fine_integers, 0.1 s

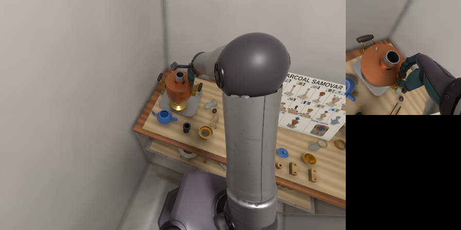R 567 289 253, -1 -1 -100, 94 35 -2, 27, tips 16 26 124, 23 68 125, 6 68 125, -10 41 58, -22 41 53. Base. Camera 6 179 858, 48 18 -86, 35 -94 0
56685,28888,25347,-17936,-25746,288,2690,1554,2578,12413,2342,6782,12496,633,6753,12479,-954,4110,5807,-2157,4083,5271,0,0,0

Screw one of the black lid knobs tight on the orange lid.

56835,28994,25697,-13102,-28578,11,2702,1559,2592,12415,2338,6825,12493,640,6746,12471,-959,4106,5912,-2089,4035,5394,-1,-17,2
